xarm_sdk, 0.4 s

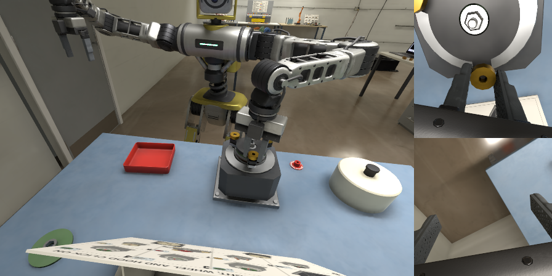R 350 -420 332, 0 0 -100, 7 100 0, 110. L 452 274 169, 0 0 -100, 13 99 0, 28. Base. Camera 870 303 498, -76 -30 -57, -38 92 2
right.set_servo_cartesian([350.2, -420.4, 331.8, 179.9, 0.2, 175.8])
right.set_gripper_position(850)
left.set_servo_cartesian([451.5, 274.2, 169.0, -179.8, 0.2, 172.5])
left.set_gripper_position(220)
base.move(0.0, 0.0, 0.0)

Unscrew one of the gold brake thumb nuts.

right.set_servo_cartesian([350.1, -420.1, 331.7, 179.9, 0.2, 175.8])
left.set_servo_cartesian([451.8, 275.2, 168.9, -179.8, -0.6, 228.2])
left.set_gripper_position(149)
base.move(-0.2, 0.0, 0.0)
